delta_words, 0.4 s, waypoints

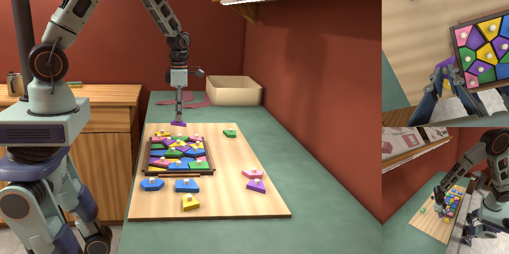R -40 376 1231, 1 100 0, 7 0 -100, 14. Base. Camera 477, 1 32 95, 100 -2 0

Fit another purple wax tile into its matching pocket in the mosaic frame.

R left 25 up 11 near 91 cw 24 close 5 B500500500
